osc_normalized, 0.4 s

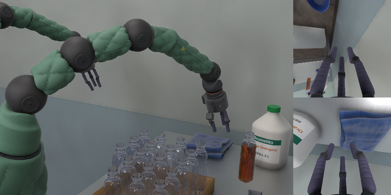R 547 -698 112, 27 -21 -94, -35 89 -30, 48. L 721 -80 182, 29 -28 -91, 85 52 11, 32. Camera -854 -816 621, 92 28 -28, 30 -95 2

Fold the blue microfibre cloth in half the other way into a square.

[-0.110, 0.001, -0.082, -0.186, 0.253, 0.279, 0.12, 0.000, 0.000, 0.000, 0.000, 0.000, 0.000, 0.38]
